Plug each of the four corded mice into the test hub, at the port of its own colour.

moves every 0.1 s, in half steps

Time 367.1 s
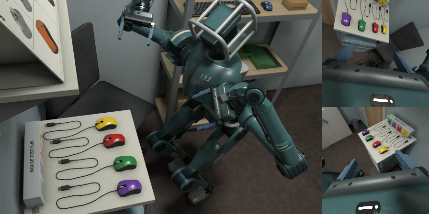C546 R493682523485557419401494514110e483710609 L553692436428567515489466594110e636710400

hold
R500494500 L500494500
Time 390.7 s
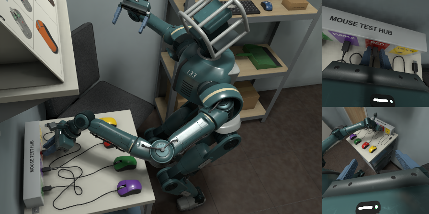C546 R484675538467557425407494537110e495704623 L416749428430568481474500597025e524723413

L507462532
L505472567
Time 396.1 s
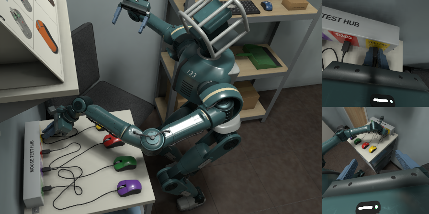C546 R484675538467557425407494537110e495704624 L410750447429568480474500596015e516722425

L502500501500500500529
hold
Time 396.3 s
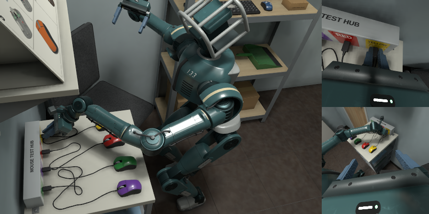C546 R484675538467557425407494537110e495704624 L410750447429568480474500596018e516722425

hold
hold
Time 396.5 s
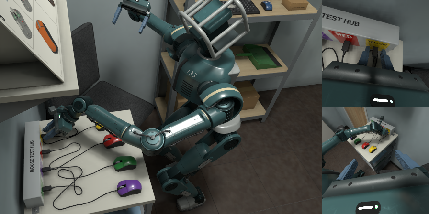C546 R484675538467557425407494537110e495704624 L411749447429568480474500596036e516722425

hold
hold
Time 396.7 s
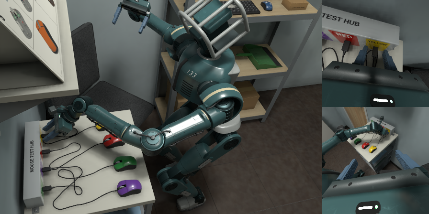C546 R484675538467557425407494537110e495704624 L411750447429568480474500596044e516722425

L500496500
L504478501
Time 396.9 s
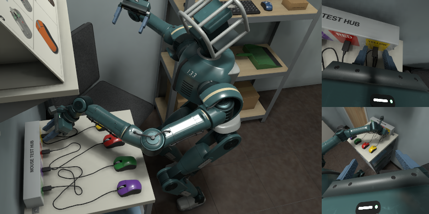C546 R484675538467557425407494537110e495704624 L411749447429568480473500596044e516722425

L513456502
L534438500
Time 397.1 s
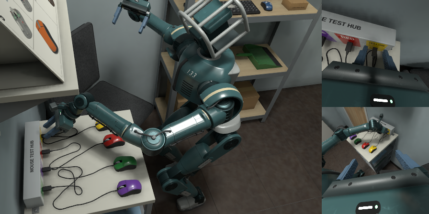C546 R484675538467557425407494537110e495704624 L413743448429567481474500596044e517720424

L554432496
L573436490
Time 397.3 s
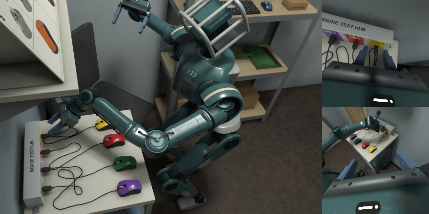C546 R484675538467557425407494537110e495704624 L419736447429567480474500596044e519717419

L587444487
L592446486
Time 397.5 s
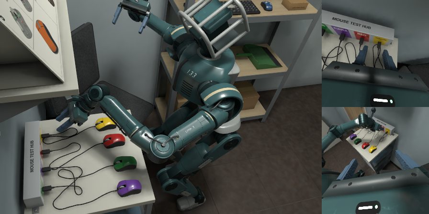C546 R484675538467557425407494537110e495704624 L429730445428567480474500596044e523716413

L588450488
L568462489
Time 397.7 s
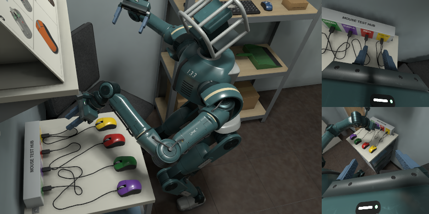C546 R484675538467557425407494537110e495704624 L438725444428567481474500596044e528714408

L546474493
L524486497
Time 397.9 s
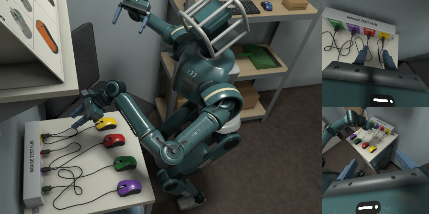C546 R484675538467557425407494537110e495704624 L442722444429567480474500596044e530713405

hold
hold
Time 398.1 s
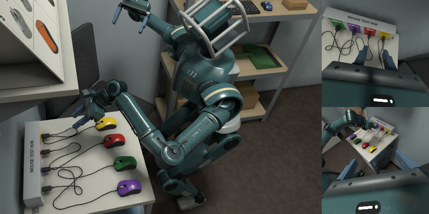C546 R484675538467557425407494537110e495704624 L442722443429567480473500596044e531713405

hold
hold
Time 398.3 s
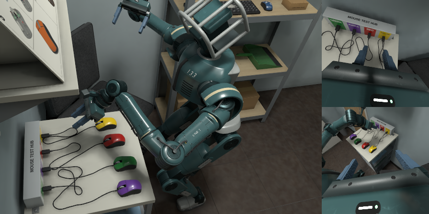C546 R484675538467557425407494537110e495704624 L442722443429567480473500596044e531713405

hold
hold
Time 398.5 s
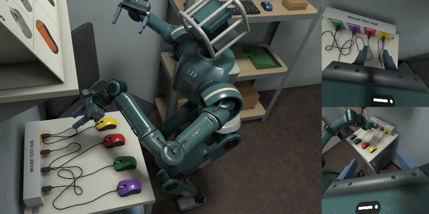C546 R484675538467557425407494537110e495704624 L442722444429567480473500596044e531713405

hold
hold
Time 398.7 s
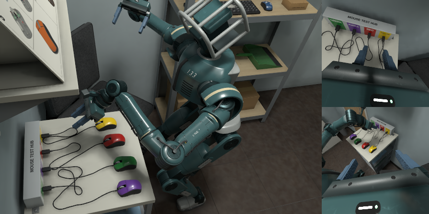C546 R484675538467557425407494537110e495704624 L442722444429567480473500596044e530713405

done
